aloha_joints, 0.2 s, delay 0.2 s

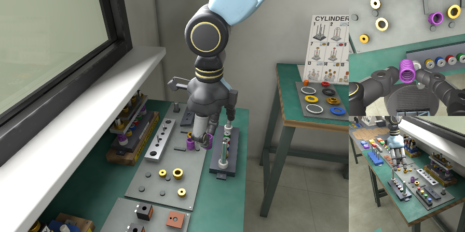R joints -9 43 -3 99 0 38 101, 749 68 148, 1 -3 -100, -7 -100 3, 21, tips 0 -23 175, 30 101 174, 0 22 178, -30 101 173. Torso joints 567. Camera 611 511 561, 37 -71 -60, -90 -42 -7
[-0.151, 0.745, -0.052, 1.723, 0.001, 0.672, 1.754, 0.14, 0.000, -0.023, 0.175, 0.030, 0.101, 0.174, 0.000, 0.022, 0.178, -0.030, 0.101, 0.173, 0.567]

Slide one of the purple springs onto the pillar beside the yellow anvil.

[-0.120, 0.660, -0.052, 1.836, -0.009, 0.653, 1.760, 0.05, 0.000, -0.016, 0.173, 0.030, 0.095, 0.177, 0.000, 0.010, 0.174, -0.030, 0.096, 0.176, 0.566]
